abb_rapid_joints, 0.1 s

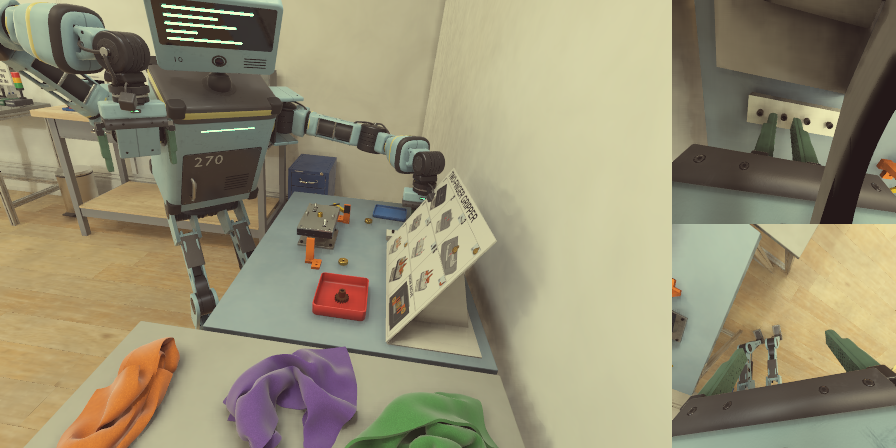R joints 11 135 35 115 133 -81 42, 407 -288 293, 0 0 -100, 0 -100 0, 110. L joints 107 46 -77 63 81 -91 -30, 620 410 49, 0 0 -100, -73 -68 0, 20. Torso joints 388. Base. Camera 1218 -418 531, -69 57 -45, 61 79 7
T_ROB_R: MoveAbsJ [11.3,134.8,34.6,114.6,132.7,-81.2,41.8], vmax, fine, tool0;
T_ROB_R: g_MoveTo 110.0;
T_ROB_L: MoveAbsJ [107.1,45.7,-76.8,63.3,80.9,-90.9,-30.4], vmax, fine, tool0;
T_ROB_L: g_MoveTo 20.1;
Set_torso [387.9];
Set_base [0.0,0.0,0.0];

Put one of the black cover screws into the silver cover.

T_ROB_L: MoveAbsJ [106.9,45.7,-76.8,63.4,80.8,-90.7,-30.4], vmax, fine, tool0;
Set_base [0.0,-0.2,0.0];
